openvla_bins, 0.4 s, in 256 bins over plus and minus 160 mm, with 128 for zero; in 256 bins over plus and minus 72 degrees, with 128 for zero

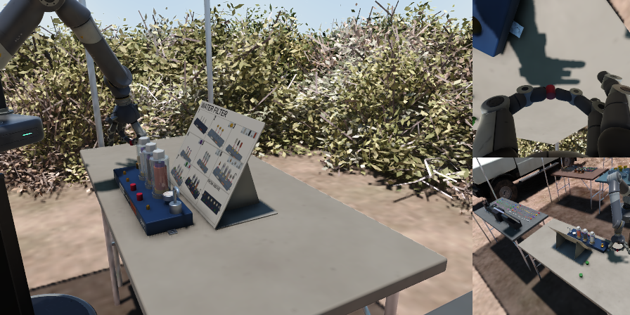R -435 -59 1560, 6 88 47, -85 -20 48, 11, tips 0 -19 157, 30 94 176, 0 15 159, -30 95 176. Base. Camera 518, -2 -95 -31

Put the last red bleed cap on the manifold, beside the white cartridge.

127 136 65 128 140 132 1 128 128 128 128 128 128 128 128 128 128 128 128 128 128 128
